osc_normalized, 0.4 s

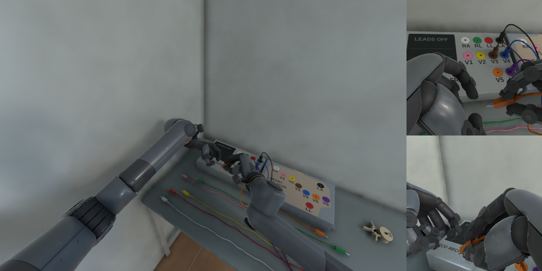R 590 -80 176, 47 59 -66, 88 -36 31, 2, tips 17 39 123, 25 59 124, 6 56 124, -14 42 56. L 616 -34 160, -51 -48 -71, -85 40 34, 9, tips 17 -28 107, 26 -64 109, 6 -44 75, -13 -40 66. Base. Camera 137 2 667, 80 2 -61, 3 -100 0

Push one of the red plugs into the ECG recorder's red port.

[0.100, -0.201, 0.042, -0.303, 0.195, -0.036, 1.00, 0.001, 0.010, -0.008, 0.000, 0.000, 0.000, 0.000, -0.011, -0.008, -0.001, 0.006, 0.001, -0.055, 0.388, -0.136, 0.259, -0.233, 0.061, 0.82, -0.004, 0.019, 0.010, -0.001, -0.016, 0.012, 0.000, 0.000, 0.012, 0.001, 0.002, 0.008, 0.000, 0.000, 0.000]
